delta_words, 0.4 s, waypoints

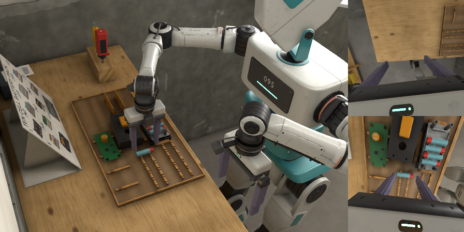R -52 1087 1053, 1 100 0, 90 -1 44, 72. L 208 893 703, 0 100 0, -50 0 86, 128. Base. Camera 1154, 3 67 74, 100 -5 0

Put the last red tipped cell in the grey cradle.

R down 8 near 2 tipleft 1 L right 0 tipaway 0 B500500500
